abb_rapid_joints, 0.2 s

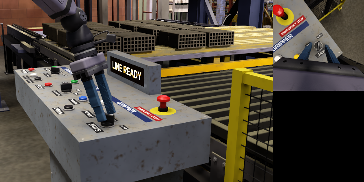R joints 25 36 94 -25 45 83, 474 -287 985, 0 -33 -94, -100 2 0, 57. Torso joints 877. Camera -408 -657 1309, 92 29 -26, 30 -95 0
MoveAbsJ [25.3,36.3,93.6,-25.3,44.7,82.8], vmax, fine, tool0;
g_MoveTo 56.8;
Set_torso [877.0];

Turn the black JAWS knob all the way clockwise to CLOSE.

MoveAbsJ [24.5,33.0,94.7,-24.5,46.9,82.4], vmax, fine, tool0;
g_MoveTo 82.8;
